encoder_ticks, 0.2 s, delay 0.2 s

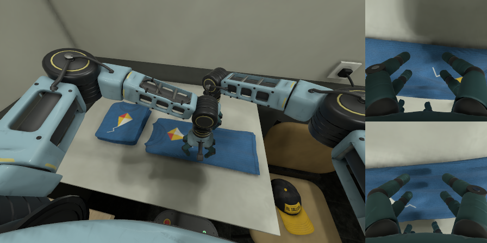R joints 93 10 -106 71 -82 77 -26, 520 -15 867, -1 0 -100, -8 -100 0, 53, tips 18 -35 131, 19 35 131, -19 35 131, -19 -34 131. L joints 98 18 -108 108 93 -73 3, 377 6 867, 0 0 -100, -8 100 0, 53, tips 18 34 131, 19 -35 131, -19 -35 131, -19 34 131. Torso joints 661. Base. Head 11 52. Camera 129 15 1355, 61 12 -79, 20 -98 0
3109,2160,840,2855,1119,2920,1754,53,18,-35,131,19,35,131,-19,35,131,-19,-34,131,3165,2250,815,3275,3101,1219,2081,53,18,34,131,19,-35,131,-19,-35,131,-19,34,131,661,0,0,2048,2178,2635

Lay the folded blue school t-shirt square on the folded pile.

3100,2140,840,2841,1112,2915,1712,52,18,-34,131,19,35,131,-19,35,131,-19,-34,131,3153,2228,817,3255,3096,1222,2034,52,19,35,131,19,-34,131,-19,-35,131,-19,34,131,661,0,0,2048,2177,2634
